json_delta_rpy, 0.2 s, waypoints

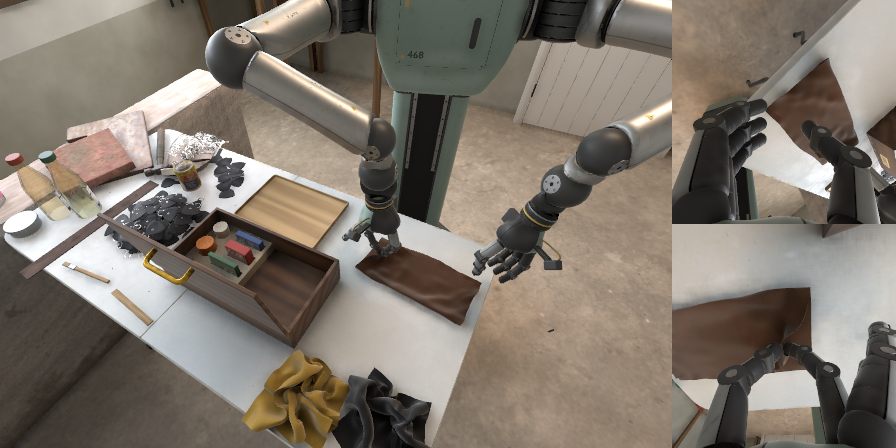R 438 -73 41, 4 8 -100, -47 -88 -9, 0, tips 0 -10 146, 23 94 136, 0 6 148, -23 95 136. L 473 165 72, 17 -31 -94, 44 -83 35, 40, tips 0 30 145, 23 -28 147, 0 -28 147, -23 -28 147. Base. Camera 978 -32 729, -65 -18 -74, -22 97 -4

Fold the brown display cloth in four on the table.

{"right": {"position": {"x": 4.1, "y": -2.7, "z": 13.0}, "rotation": {"roll": 0.0, "pitch": 0.1, "yaw": 0.0}, "thumb": {"thumb_x": 0.0, "thumb_y": 13.7, "thumb_z": -5.8}, "index": {"index_x": 0.0, "index_y": -7.1, "index_z": 4.0}, "middle": {"middle_x": 0.0, "middle_y": -21.9, "middle_z": -10.9}, "ring": {"ring_x": 0.0, "ring_y": -6.0, "ring_z": 4.2}}, "left": {"position": {"x": -0.2, "y": 0.1, "z": 0.2}, "thumb": {"thumb_x": 0.0, "thumb_y": 0.4, "thumb_z": 0.2}, "index": {"index_x": 0.0, "index_y": -0.4, "index_z": 0.5}, "middle": {"middle_x": 0.0, "middle_y": -0.4, "middle_z": -0.2}, "ring": {"ring_x": 0.0, "ring_y": -0.1, "ring_z": 0.1}}}
